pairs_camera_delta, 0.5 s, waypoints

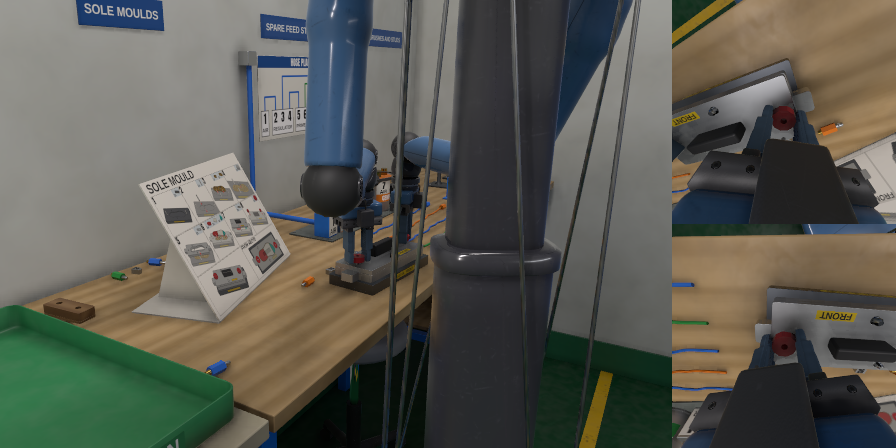R 169 31 1422, -1 96 27, -36 25 -90, 32. L 48 71 1263, -1 96 27, -92 10 -39, 31. Base. Camera 477, 1 -96 -27

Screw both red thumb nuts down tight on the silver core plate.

R: position x=+1 y=+0 z=+0 rotation rx=+0.2 ry=-18.2 rz=-5.1 grip=+9 | L: position x=+2 y=+1 z=-1 rotation rx=+0.0 ry=-18.2 rz=-5.0 grip=+15 | base forward=+0 left=+0 turn_left=+0.0
